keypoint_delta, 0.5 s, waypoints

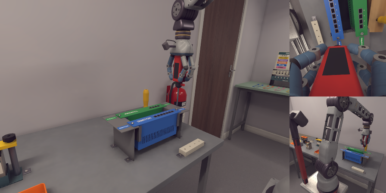R 148 96 658, 1 100 0, -49 0 87, 35, tips 19 -26 146, 18 25 146, -18 26 146, -18 -25 146. Base. Camera 377, 1 27 96, 100 -3 0

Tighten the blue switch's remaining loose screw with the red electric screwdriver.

R499507500494501514509500487t500524491i501468486m501466486r501533486 B500500500
